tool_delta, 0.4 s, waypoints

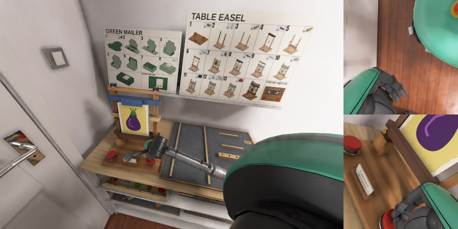R -84 512 350, 1 100 1, -39 0 92, 0, tips 15 42 123, 24 51 125, 6 50 125, -10 40 60, -21 40 54. L -273 961 -326, 27 72 -65, 50 -67 -54, 25, tips 15 -27 124, 21 -67 126, 4 -66 125, -12 -68 122, -27 -70 109. Base. Head -36 31. Camera 1360, 3 57 82, 100 -5 0

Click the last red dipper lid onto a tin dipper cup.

R500500507t500505498i499497499m499498499r500501499l500501500 L500500500500500500501t500500500i500500499m500501500l500499500 B500500500 E500500
